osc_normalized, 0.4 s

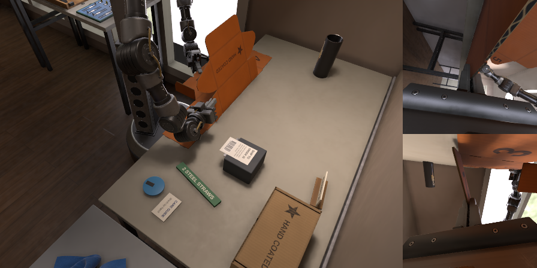R 350 -370 94, 29 95 -10, -91 25 -33, 2. L 239 -79 2, 44 -90 0, -1 0 100, 3. Base. Camera 463 -1210 884, -12 64 -76, 98 20 1

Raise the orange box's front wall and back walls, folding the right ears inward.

[0.060, -0.028, 0.014, 0.135, 0.230, -0.157, 0.73, 0.000, 0.000, 0.000, 0.000, 0.000, 0.000, 0.99, 0.000, 0.000, 0.000]
